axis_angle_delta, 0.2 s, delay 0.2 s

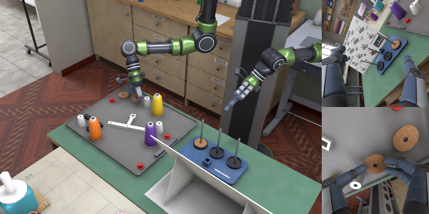R 306 -486 851, 0 0 -100, -74 -68 0, 35, tips 0 -26 129, 12 26 131, -12 26 131. L 376 -33 999, 87 -41 -28, -42 -30 -86, 126, tips 0 75 145, 12 -74 147, -12 -74 147. Base. Camera 1405 45 1787, -73 -27 -63, -35 94 0

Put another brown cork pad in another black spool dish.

right position: -0.1 0.1 7.2; rotation: 0.96 0.12 0.26 0.1; gripper: 2.0; thumb: 0.0 0.6 -0.2; index: 0.0 -0.5 -0.2; middle: 0.0 -0.5 -0.2
left position: 0.0 0.0 0.0; rotation: -0.96 0.26 -0.07 0.1; index: 0.0 0.0 0.0; middle: 0.0 0.0 0.0
